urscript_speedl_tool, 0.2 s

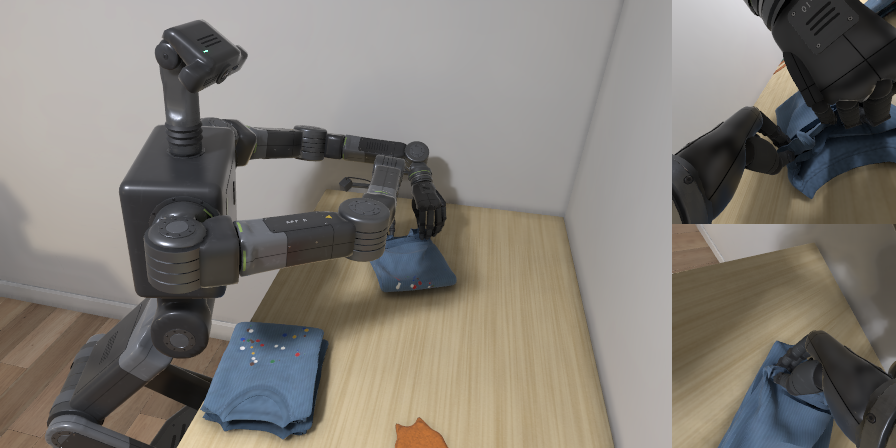R 100 757 1109, 5 94 -34, -14 34 93, 0, tips 16 39 125, 22 53 126, 5 52 126, -12 47 121, -28 49 110. L 229 753 1132, 5 94 -33, -15 34 93, 1, tips 15 -36 125, 22 -51 126, 7 -51 127, -13 -47 122, -27 -49 109. Base. Camera 791, 0 54 84, 100 1 0

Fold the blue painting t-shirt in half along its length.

speedl(in_tool([-0.001, 0.008, -0.001, 0.00, 0.00, 0.00]), a=5) # right
rq_move(255) # right
set_thumb([0.000, 0.000, 0.000]) # right
set_index([0.000, 0.000, 0.000]) # right
set_middle([0.000, 0.000, 0.000]) # right
set_ring([0.000, 0.000, 0.000]) # right
set_little([0.000, 0.000, 0.000]) # right
speedl(in_tool([-0.001, 0.008, 0.000, 0.00, 0.00, 0.00]), a=5) # left
rq_move(255) # left
set_thumb([0.000, 0.000, 0.000]) # left
set_index([0.000, 0.000, 0.000]) # left
set_middle([0.000, 0.000, 0.000]) # left
set_ring([0.000, 0.000, 0.000]) # left
set_little([0.000, 0.000, 0.000]) # left
set_base([0.000, 0.000, 0.00])
